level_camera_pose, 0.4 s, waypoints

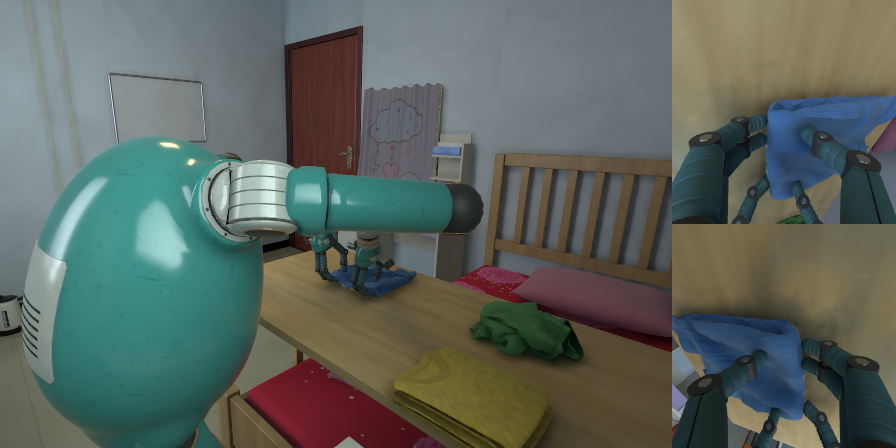R 97 418 984, 7 93 36, -69 31 -65, 36, tips 0 -27 146, 12 26 146, -12 26 147. L 8 418 1066, 36 93 7, 65 -31 69, 36, tips 0 27 145, 12 -26 146, -12 -26 147. Base. Camera 1273, 0 24 97, 100 -1 0
R524604496507593536431531435036t500500500i500500500m500500500 L502604517536593507565469569036t500500500i500500500m500500500 B500500500

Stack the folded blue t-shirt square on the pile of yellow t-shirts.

R525607497507593537431531435036 L503608517536593507565469569036
